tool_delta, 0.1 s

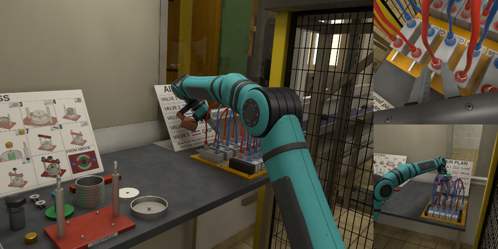R 139 298 1221, 65 76 -8, -11 -2 -99, 19. Base. Camera 402, 1 22 97, 100 -4 0

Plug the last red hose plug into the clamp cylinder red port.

R504500465500483500500
